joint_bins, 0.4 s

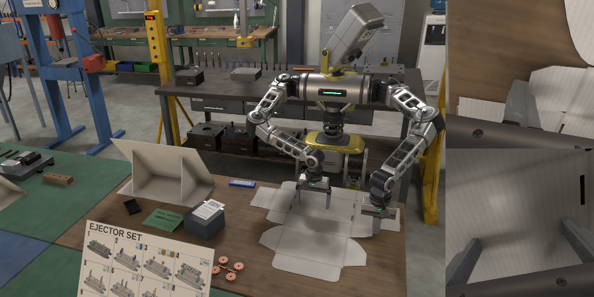R joints 77 13 -103 85 -102 74 -105, 422 -11 15, 0 0 -100, 1 -100 0, 107. L joints 90 31 -121 69 -78 61 -145, 532 233 25, 0 1 -100, 0 -100 -1, 0. Torso joints 477. Base. Camera 1689 192 939, -81 -37 -46, -38 92 -8

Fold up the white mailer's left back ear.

128 128 128 128 128 128 128 248 141 127 132 139 129 139 138 0 128 128 128 128
